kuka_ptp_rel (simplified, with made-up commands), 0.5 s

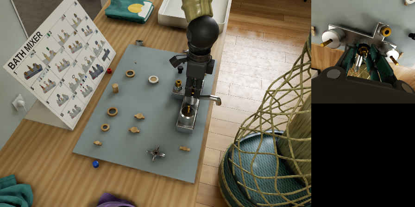R joints 112 28 40 126 -95 -47 123, 541 -94 114, -1 0 -100, -53 -85 1, 30. Torso joints 817. Camera 845 462 797, -18 -60 -78, -96 29 0

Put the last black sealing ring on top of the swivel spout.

PTP_REL {A1 0.04, A2 -0.19, A3 0.02, A4 -0.08, A5 0.52, A6 -0.23, A7 -0.22}
GRIP(40.8)
